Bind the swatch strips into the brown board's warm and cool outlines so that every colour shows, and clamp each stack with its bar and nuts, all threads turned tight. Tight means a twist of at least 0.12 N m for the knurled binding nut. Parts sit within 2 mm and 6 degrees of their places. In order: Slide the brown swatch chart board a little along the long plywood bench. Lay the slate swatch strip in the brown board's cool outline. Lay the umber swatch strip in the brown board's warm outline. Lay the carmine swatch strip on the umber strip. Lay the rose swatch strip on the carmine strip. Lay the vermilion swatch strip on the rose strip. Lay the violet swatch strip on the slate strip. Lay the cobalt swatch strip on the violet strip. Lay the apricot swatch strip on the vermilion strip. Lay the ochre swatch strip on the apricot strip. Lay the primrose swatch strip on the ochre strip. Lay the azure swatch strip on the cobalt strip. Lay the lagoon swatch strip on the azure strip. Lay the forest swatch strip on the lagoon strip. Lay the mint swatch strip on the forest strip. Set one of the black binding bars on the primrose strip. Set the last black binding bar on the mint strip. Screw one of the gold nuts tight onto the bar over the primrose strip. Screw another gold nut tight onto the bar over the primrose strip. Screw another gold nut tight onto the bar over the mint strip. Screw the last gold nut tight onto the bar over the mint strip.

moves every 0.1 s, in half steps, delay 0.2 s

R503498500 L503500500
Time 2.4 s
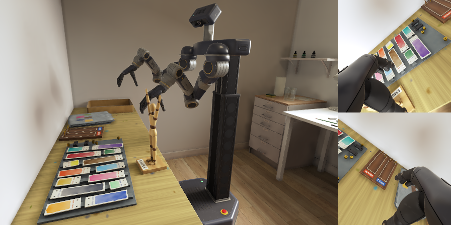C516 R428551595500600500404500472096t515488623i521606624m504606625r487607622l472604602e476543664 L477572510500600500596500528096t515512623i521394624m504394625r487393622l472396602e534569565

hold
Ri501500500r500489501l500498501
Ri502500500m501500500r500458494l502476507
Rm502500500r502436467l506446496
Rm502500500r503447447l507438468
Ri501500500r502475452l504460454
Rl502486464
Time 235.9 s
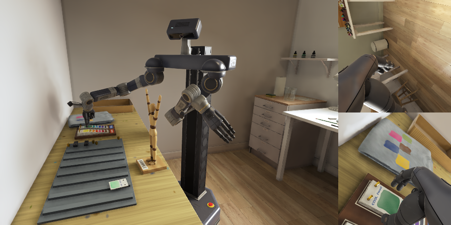C516 R355617586496600502467497594057t515511625i524583626m506583626r490540565l479539559e414562620 L562588473567565536478471593096t515512623i521394624m504394625r487393622l472396602e507589538

R548496412500454500500t500500499r500500501l500500501e492502484
R553498401500442500500m500501500r500500501l500500501e492500484
R554498396501438498500e488496479
R556498397501438498500e484494471
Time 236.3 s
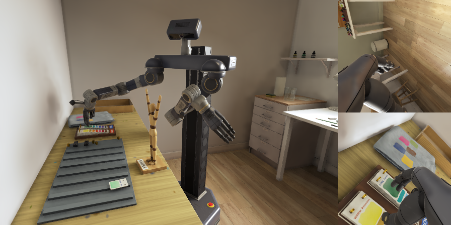C516 R362614570496600501443497582055t515512624i524583626m506581626r490540565l479539559e412561617 L562588473567565536478471593096t515512623i521394624m504394625r487393622l472396602e507589538

R555498399500438500500e484494471
R556498397500438500500e483494468
R556498397498438499500e482490463
R557498398498436499500e483490461
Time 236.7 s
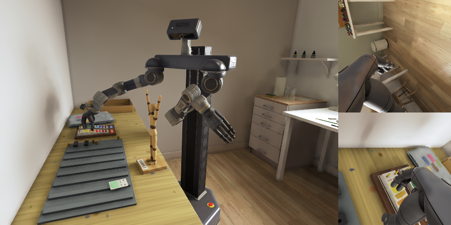C516 R374614546496600500411497546056t515511624i524582626m506583626r490540566l479539560e408560611 L562588473567565536478471593096t515512623i521394624m504394625r487393622l472396602e507589538

R556498400500436500500e484492457
R556498400500438500500e485492452
R557498398500438500500e485490452
R557498398500438500500e487490449
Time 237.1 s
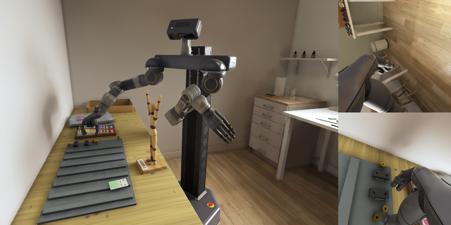C516 R386614524497600499400497500056t515511624i524582626m506583626r490540566l479539560e404558601 L562588473567565536478471593096t515512623i521394624m504394625r487393622l472396602e507589538

R559498400498438499500e490492449
R558498401498438499500e491488447
R558498401499438502500e493486441
R559498400499438502500e495486438
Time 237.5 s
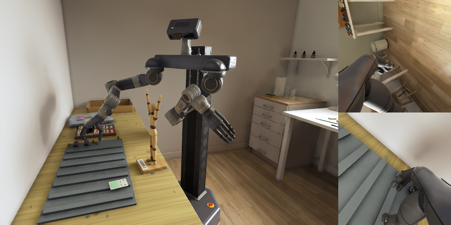C516 R399614498498600498414498448056t515511624i524582626m506583626r490540566l479539560e402555589 L562588473567565536478471593096t515512623i521394624m504394625r487393622l472396602e507589538

R561498401498438499500e499486436
R561498401498438499500e503486433
R562498402499438502500e508484427
R562498402499438502500e514488422
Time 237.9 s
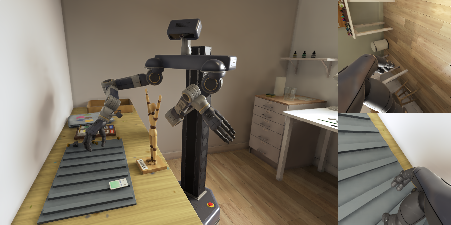C516 R412614476499600498448498415056t515511624i524582626m506583626r490540566l479539560e401552574 L562588473567565536478471593096t515512623i521394624m504394625r487393622l472396602e507589538

R564498403498438499500e521492419
R563496405498438499500e529496415
R564496406498438499500
R567496405498438499500
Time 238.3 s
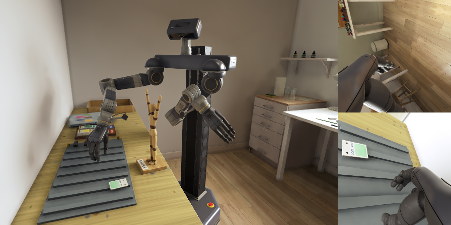C516 R424614457500600498487498401056t515511624i524582626m506583626r490540566l479539560e405549556 L562588473567565536478471593096t515512623i521394624m504394625r487393622l472396602e507589538

R572498409499442502500
R573502417499450502500
R564518437498468499500
R548534460e556514452
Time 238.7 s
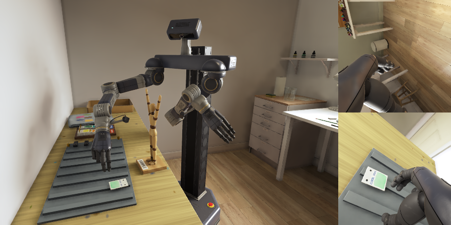C516 R439614436501600498532498405056t515511624i524582626m506583626r490540566l479539560e419555535 L562588473567565536478471593096t515512623i521394624m504394625r487393622l472396602e507589538

R523538482499498502500
R506532495
R500520503
R500506503
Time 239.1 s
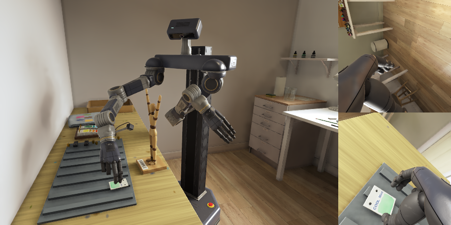C516 R447621428501600498541498409056t515511624i524582626m506583626r490540566l479539560e428558528 L562588473567565536478471593096t515512623i521394624m504394625r487393622l472396602e507589538

hold
hold
R502508501
R499516502
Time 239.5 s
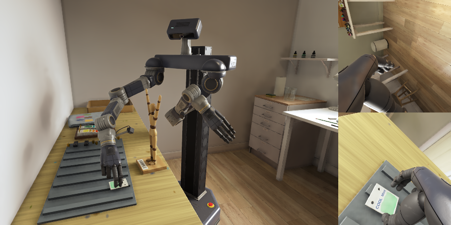C516 R447623428501600497541497409056t515511624i524582626m506583626r490540566l479539560e428558528 L562588473567565536478471593096t515512623i521394624m504394625r487393622l472396602e507589538

R499520502
R499520502
R502514501
R502506501t500505501i500496500m500495500
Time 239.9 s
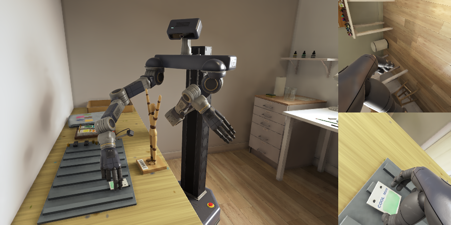C516 R446628428501600498541497409056t515511624i524582626m506583626r490540566l479539560e430561527 L562588473567565536478471593096t515512623i521394624m504394625r487393622l472396602e507589538

hold
Rt500505501i500495500m500495500
Rt500503499i500499499m500499499r500500499l500500499
Rt500504499r500500498l500500498
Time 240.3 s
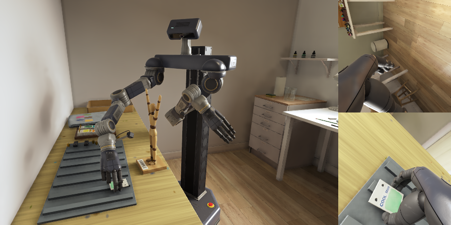C516 R447628428501600497541497409052t515513625i524580626m506580626r490540566l479539560e431561527 L562588473567565536478471593096t515512623i521394624m504394625r487393622l472396602e507589538

Rr500500497l500500497
Rr500500497
Rt500503500m500498500l500501498
hold
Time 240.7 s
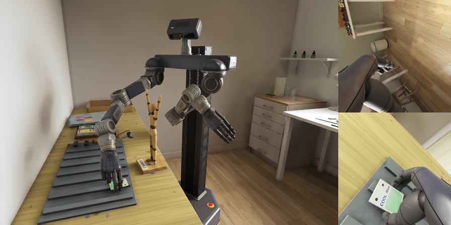C516 R447628428501600497541497409052t515514624i524580625m506580625r490540563l478540557e431561527 L562588473567565536478471593096t515512623i521394624m504394625r487393622l472396602e507589538

hold
R502494504
R502482504r500501499l501500499
R500468503
R498452503
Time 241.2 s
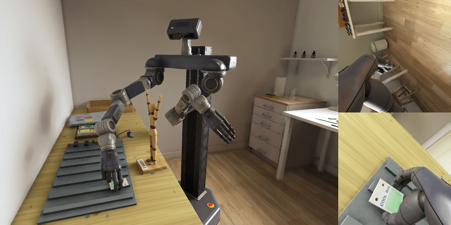C516 R447626428501600497541497409052t515514624i524580625m506580625r490541562l479540556e430561528 L562588473567565536478471593096t515512623i521394624m504394625r487393622l472396602e507589538

R491444509
R475450524500508500500e458472524
R455464542500518500500e442474547
R438480564500536500500e430476568
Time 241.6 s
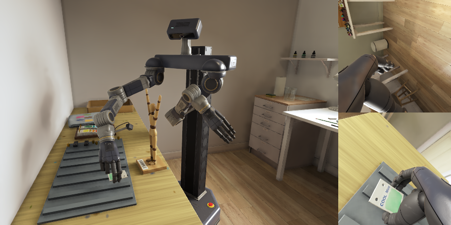C516 R443615431501600497537497407052t515514624i524580625m506580625r490541562l479540555e423555531 L562588473567565536478471593096t515512623i521394624m504394625r487393622l472396602e507589538

R429494582500552500500e426472587
R430498592501560498500e436468587 Le494494501
R434498593500562497500e449472582
R437500592501562498500e462484578
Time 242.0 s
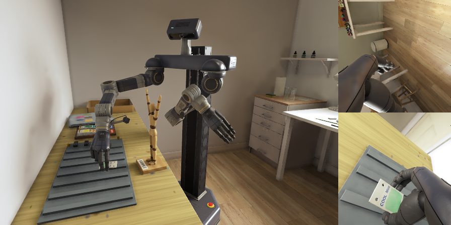C516 R427614449500600497499497400052t515514624i524580625m506580625r490541562l479540555e408549549 L562588473567565536478471593096t515512623i521394624m504394625r487393622l472396602e507589538

R443500587500558500500e473496569
R467498553500536500500e485498541
R490498517
hold
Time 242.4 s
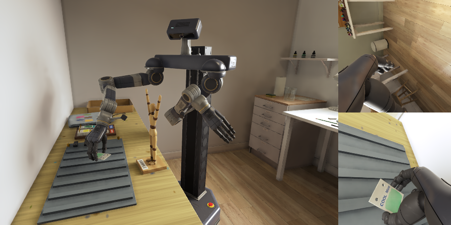C516 R417614464499600496466496406052t515514624i524580625m506580625r490541562l479540555e402547564 L562588473567565536478471593096t515512623i521394624m504394625r487393622l472396602e506589538

hold
hold
hold
R477498543500526500500
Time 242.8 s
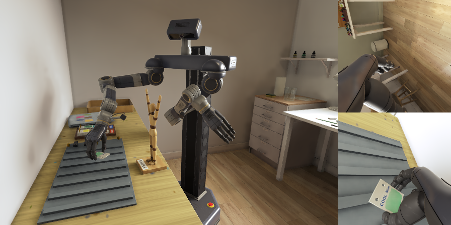C516 R417614464499600497466497406052t515514624i524580625m506580625r490541562l479540555e402547564 L562588473567565536478471593096t515512623i521394624m504394625r487393622l472396602e506589538

R451498583500552500500
R439498599500562500500e490510566
R439498599500562500500e493506561
R442500599500562500500e497510559
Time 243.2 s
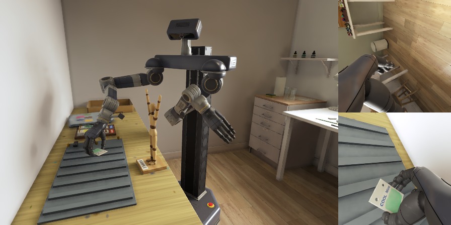C516 R409614478498600497439497421052t515514624i524580625m506580625r490541562l479540555e400549574 L562588473567565536478471593096t515512623i521394624m504394625r487393622l472396602e506589538

R442502599502562501500e499510556
R442500599502562501500e502508553
R444500600502562501500e504508550
R445500601503562500500e505506548
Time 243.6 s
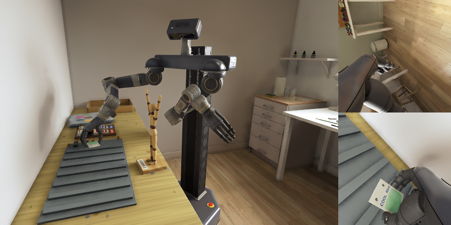C516 R396614500497600498410497457052t515514624i524580625m506580625r490541562l479540555e400551588 L562588473567565536478471593096t515512623i521394624m504394625r487393622l472396602e506589538

R445498601501562498500e508508547
R445498601500562500500e511510547
R445500601502562501500e512510543
R445500601502562501500e511506540
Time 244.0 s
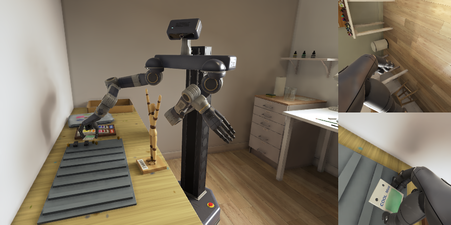C516 R384614522497600499400497502052t515514624i524580625m506580625r490541562l479540555e402552599 L562588473567565536478471593096t515512623i521394624m504394625r487393622l472396602e506589538

R448498601502562501500e512508538
R448498601503562500500e513508536
R448498601501562498500e514508532
R448498601500562500500e512504528
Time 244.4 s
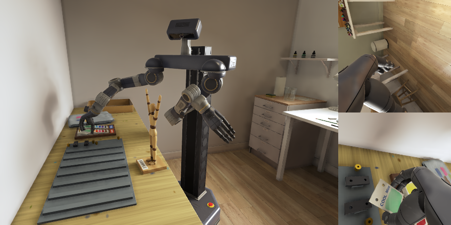C516 R370614548498600501415497553052t515514624i524580625m506580625r490541562l479540555e406554609 L562588473567565536478471593096t515512623i521394624m504394625r487393622l472396602e506589538

R448498601502560501500e511504525
R449498599502560501500e509504519
R451498600502558501500e508504516
R456500594500546500500e509500519
